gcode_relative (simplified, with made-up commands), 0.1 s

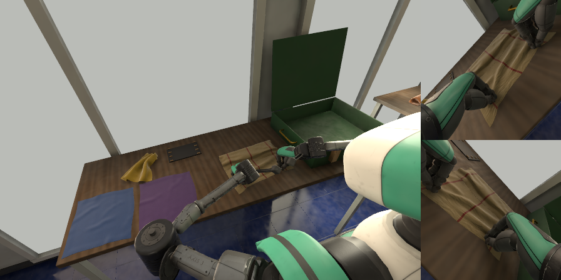R 510 -96 15, 4 1 -100, 97 26 4, 0, tips 15 43 124, 21 49 125, 6 47 125, -13 47 122, -28 49 109. L 492 90 15, 2 -1 -100, -96 26 -2, 0, tips 14 -48 124, 21 -51 126, 4 -46 125, -13 -47 122, -28 -49 109. Base. Camera 7 337 700, 75 -18 -63, -29 -95 -8

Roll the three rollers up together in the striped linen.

T1 G91 G1 X0.5 Y0.4 Z0.2
T2 G91 G1 X0.5 Y0.1 Z0.0
T2 M100 (index) 0.1 0.9 -0.2
